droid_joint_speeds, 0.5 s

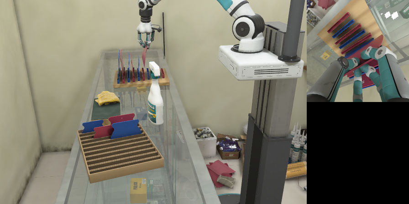R joints 44 41 79 -5 53 -42, 522 -472 238, 4 -13 -99, 100 1 4, 1, tips 0 -8 146, 25 -11 145, 6 7 144, -5 7 144, -26 -8 146. Torso joints 966. Base. Camera 591 1444 696, -5 -92 -40, -100 7 -2

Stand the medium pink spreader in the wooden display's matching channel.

[0.12, 0.51, -0.69, 0.12, 0.33, -0.17, 1.00, 0.000, 0.000, 0.000, 0.000, 0.000, 0.000, 0.000, 0.000, 0.000, 0.000, 0.000, 0.000, 0.000, 0.000, 0.000, 0.000, 0.000, 0.000, 0.000]
